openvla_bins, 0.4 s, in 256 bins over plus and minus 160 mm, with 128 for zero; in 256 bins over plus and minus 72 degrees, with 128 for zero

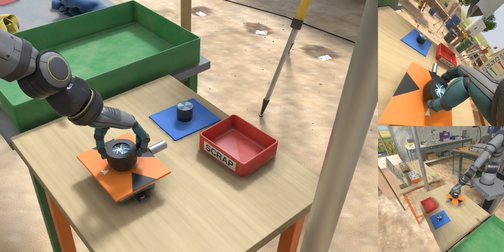R -127 47 819, -2 79 61, 96 -15 23, 49, tips 13 9 104, 17 71 105, 3 70 105. Base. Camera 616, 1 -79 -61

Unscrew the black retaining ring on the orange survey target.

128 129 128 128 109 113 108 127 117 133 129 135 129 127 132 129 128 128 128
